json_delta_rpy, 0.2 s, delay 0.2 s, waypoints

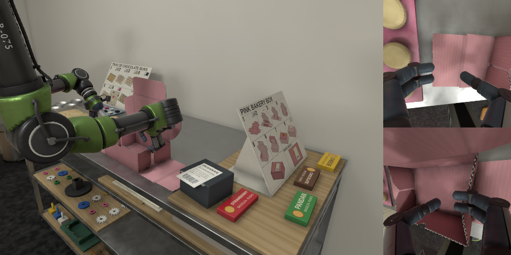R 505 -58 73, 21 42 -88, 11 -91 -41, 20, tips 0 -19 130, 12 18 131, -12 18 131. L 494 254 59, 17 -14 -97, -1 -99 14, 44, tips 0 31 129, 12 -30 131, -12 -30 131. Base. Camera -11 -745 463, 69 63 -35, 68 -73 2

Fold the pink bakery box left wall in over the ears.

{"right": {"position": {"x": 0.5, "y": 0.0, "z": -10.7}, "rotation": {"roll": 0.9, "pitch": 0.6, "yaw": 0.6}, "grip": 0.23, "thumb": {"thumb_x": 0.0, "thumb_y": 0.6, "thumb_z": -0.5}, "index": {"index_x": 0.0, "index_y": 13.7, "index_z": 6.1}, "middle": {"middle_x": 0.0, "middle_y": 4.3, "middle_z": 2.2}}, "left": {"position": {"x": 4.0, "y": 7.6, "z": -41.1}, "rotation": {"roll": 0.0, "pitch": 0.1, "yaw": 0.0}, "thumb": {"thumb_x": 0.0, "thumb_y": 0.4, "thumb_z": -0.4}, "middle": {"middle_x": 0.0, "middle_y": 0.5, "middle_z": -0.2}}, "base": {"forward": 0.1, "left": 0.0, "turn_left": 0.0}}
